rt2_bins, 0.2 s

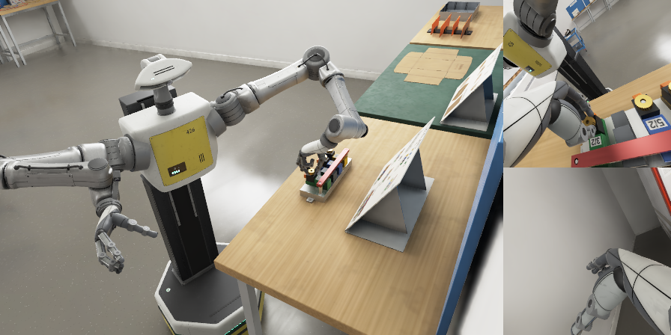R 531 -323 301, 85 42 -31, 48 -86 17, 104, tips 9 -10 133, 25 112 135, 7 113 135, -11 113 131. L 392 383 94, 0 -1 -100, 84 54 0, 16, tips 16 -36 133, 25 -67 134, 6 -70 134, -11 -44 68. Base. Camera 1237 -405 935, -70 43 -57, 59 80 -11

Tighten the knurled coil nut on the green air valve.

0 128 128 128 128 128 128 0 128 128 128 128 128 128 128 128 128 128 128 128 128 128 128 129 128 44 251 128 127 128 128 128 128 128 129 128 128 128 127 128 128 128
